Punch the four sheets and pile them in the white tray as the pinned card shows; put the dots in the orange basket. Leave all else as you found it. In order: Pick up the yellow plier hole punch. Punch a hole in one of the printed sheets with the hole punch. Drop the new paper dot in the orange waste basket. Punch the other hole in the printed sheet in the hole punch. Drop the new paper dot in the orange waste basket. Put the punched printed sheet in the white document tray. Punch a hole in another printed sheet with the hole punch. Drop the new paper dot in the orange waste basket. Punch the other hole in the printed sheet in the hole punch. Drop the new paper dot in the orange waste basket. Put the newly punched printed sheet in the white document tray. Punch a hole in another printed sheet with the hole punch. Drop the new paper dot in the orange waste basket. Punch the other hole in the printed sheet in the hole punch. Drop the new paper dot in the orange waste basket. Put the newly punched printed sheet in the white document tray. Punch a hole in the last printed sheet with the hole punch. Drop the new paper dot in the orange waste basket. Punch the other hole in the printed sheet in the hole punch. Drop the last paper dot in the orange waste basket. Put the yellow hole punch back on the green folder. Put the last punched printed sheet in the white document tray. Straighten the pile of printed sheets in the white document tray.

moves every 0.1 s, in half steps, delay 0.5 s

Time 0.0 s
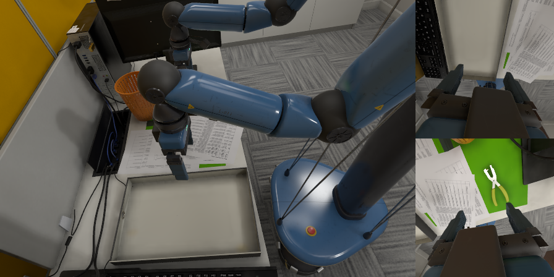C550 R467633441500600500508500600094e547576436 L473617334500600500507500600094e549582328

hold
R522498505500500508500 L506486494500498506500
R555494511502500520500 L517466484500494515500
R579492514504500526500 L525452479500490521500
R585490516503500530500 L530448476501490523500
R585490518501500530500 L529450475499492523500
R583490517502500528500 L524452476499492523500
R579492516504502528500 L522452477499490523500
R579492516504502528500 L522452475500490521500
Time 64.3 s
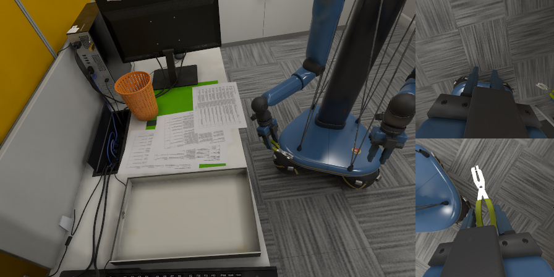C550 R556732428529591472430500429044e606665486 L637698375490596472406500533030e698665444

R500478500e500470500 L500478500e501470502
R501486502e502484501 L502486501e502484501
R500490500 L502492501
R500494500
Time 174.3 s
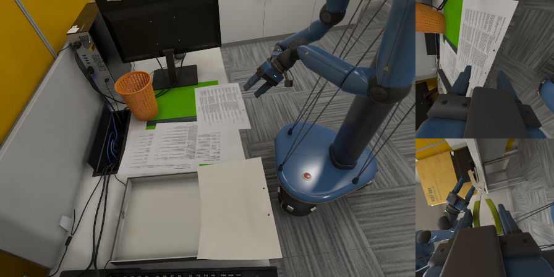C550 R559675490462501408505600499060e618615504 L527660443426567491565574514060e613613380

L470502497501500504500
L482500499
R500498500
L500500500
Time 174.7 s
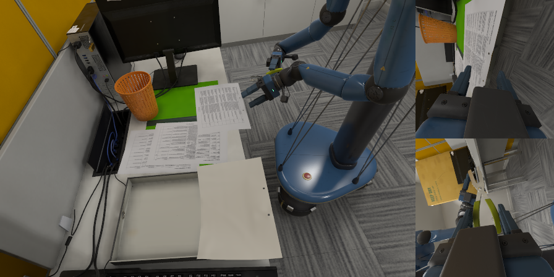C550 R559675490462501408506600499060e618615504 L521670442412546493546589503060e612614383

hold
L500500500500500500460
L500498500500500500460
L500498500500500500460
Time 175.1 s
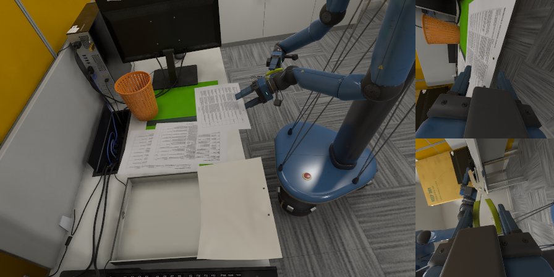C550 R559675490462501408506600499060e618615504 L516670442410544493544590504060e611614385

hold
L500500500500500500460
L500500500500500500464
hold
hold
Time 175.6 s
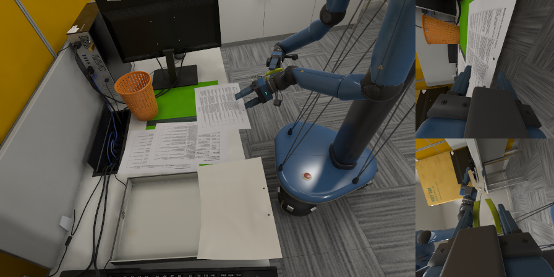C550 R559675490462501408506600499060e618615504 L516670442410544493544590504058e611614385

hold
hold
L498496499499500498500
L490474497501498484500
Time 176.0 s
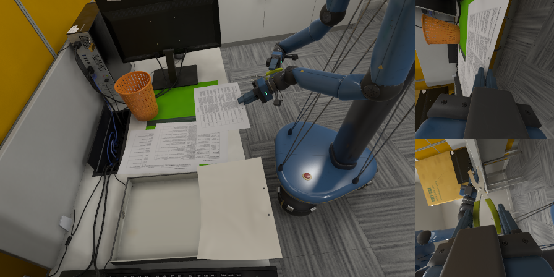C550 R559675490462501408506600499060e618615504 L516670442410544493544590504002e611614385

L483448495502498467500
L478434495502500461500
L474430496503500461500
L468430494503500461500
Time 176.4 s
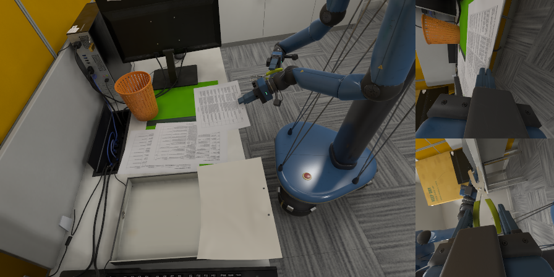C550 R559675490462501408506600499060e618615504 L516670442410544493544590503002e611614385

L462428493502502461500
L455426490500500465500
L450424487502498467500
L445424481503492470500
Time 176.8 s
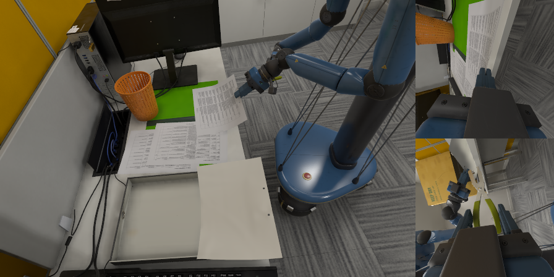C550 R559675490462501408506600499060e618615504 L512659441423564493564577505002e613614387

L441424476502488471500
L437430468503482476500
L433434459504476480500
L428448447507466485500
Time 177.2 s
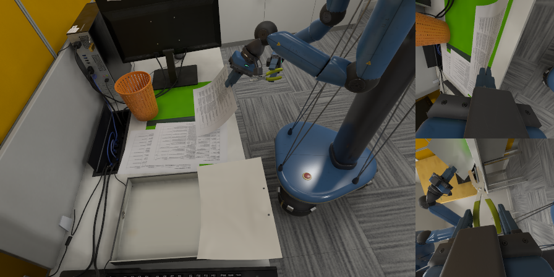C550 R559675490462501408506600499060e618615504 L503643439444583495582556507002e602615397

L425462437511458491500
L425472431512454493500
L426476429514454496500
L426478427513452498500
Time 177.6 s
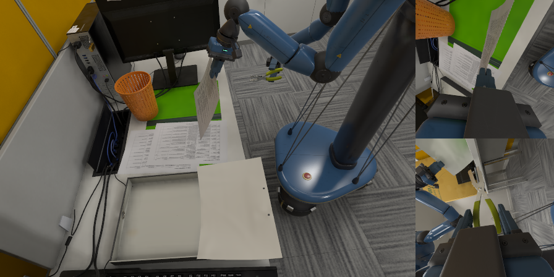C550 R559675490462501408506600499060e618615504 L489626432462592493590538518002e579612408

L428480428513450498500
L441482427515450498500
L453484427515450498500
L465484429515448500500
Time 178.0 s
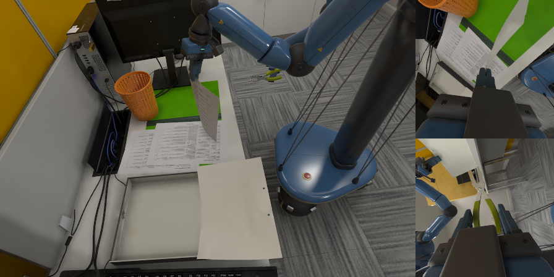C550 R559675490462501408506600499060e618615504 L473618418472596491582528549002e559603408

L477486430515448500500
L488488431515450500500
L493490433515450500500
L498490432515450500500
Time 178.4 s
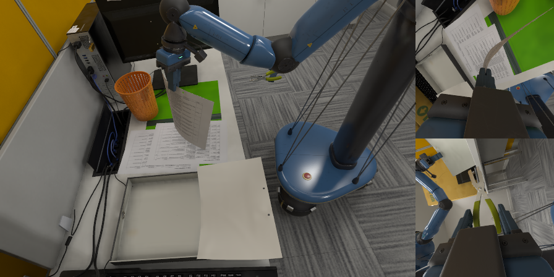C550 R559675490462501408506600499060e618615504 L459614401477597493558520579002e545594402

L502492434515450500500
L504492432515450500500
L506492433515448500500
L508492433515448500500
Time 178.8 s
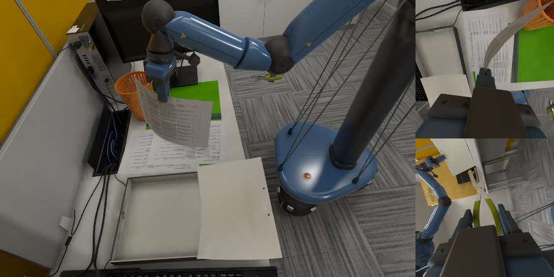C550 R559675490462501408506600499060e618615504 L454612386480598495523509597002e539589394

L512494435514450502500
L518496434514450502500
L522498434512448502500
L525500432512448502500
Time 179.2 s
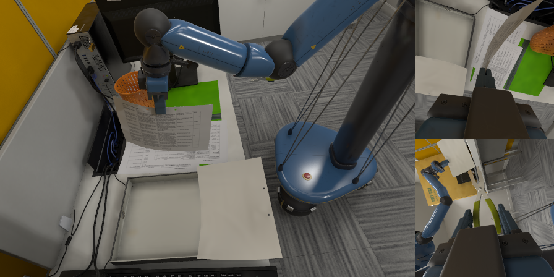C550 R559675490462501408506600499060e618615504 L455610370481598499484498599002e537587386

L526500435511448504500
L528500435511448504500
L529500434511448504500
L529500434511448504500
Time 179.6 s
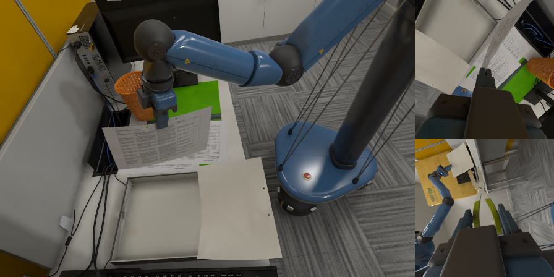C550 R559675490462501408506600499060e618615504 L458609356479598502447487584002e539586378

L530500436511450504500
L535504440511450504500
L542510444511452505500
L545520455510460509500
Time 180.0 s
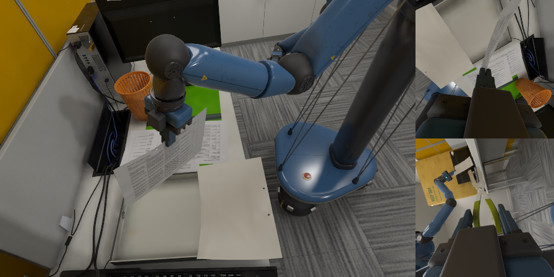C550 R559675490462501408506600499060e618615504 L465609341476597502419479555002e543588371

L546530466509468513500
L546542481505482516500
L546552493500494521500
L546556500499498523500
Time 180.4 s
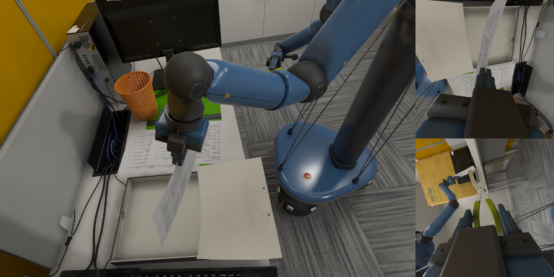C550 R559675490462501408506600499060e618615504 L473610326472596500405472513002e550591364

L547556502499500523500
L550554501499500525500
L554554500501500525500
L554550500501500525500
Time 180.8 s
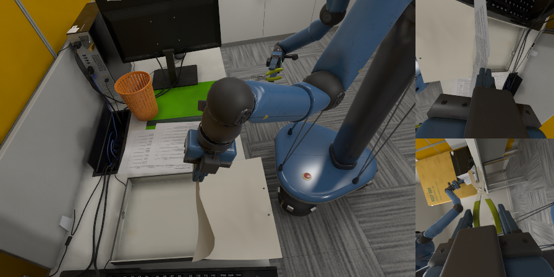C550 R559675490462501408506600499060e618615504 L482618321462592499408462498002e559597365

L554546502499500525500
L552542501499500523500
L548540500499500523500
L546536500499500523500
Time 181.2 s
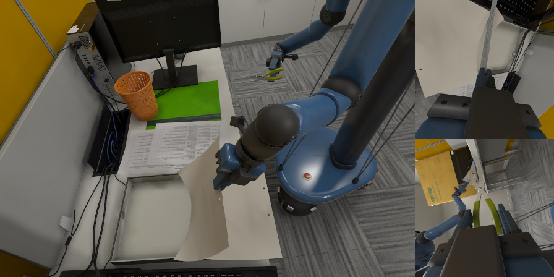C550 R559675490462501408506600499060e618615504 L493630322446584498416446498002e577608373

L544532501500500521500
L542530500500500521500
L544530501500500521500
L544530501500500521500
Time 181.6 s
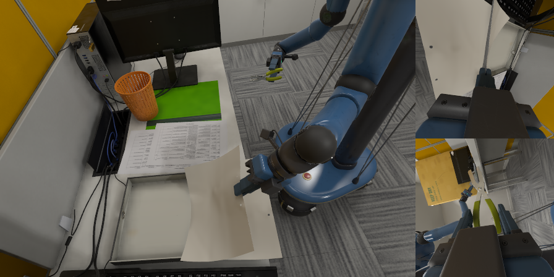C550 R559675490462501408506600499060e618615504 L505640322431572498428431498002e592614384

L540528500500500521500
L523516499
hold
L500500500500500500500
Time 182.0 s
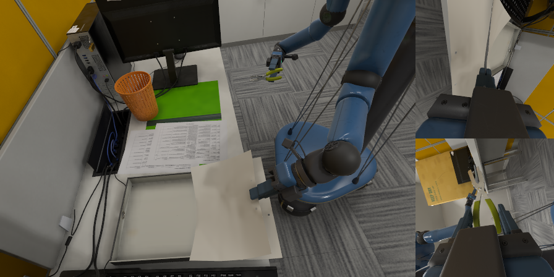C550 R559675490462501408506600499060e618615504 L515647322420560498440420499002e600615393

hold
hold
hold
L500498500500500500514
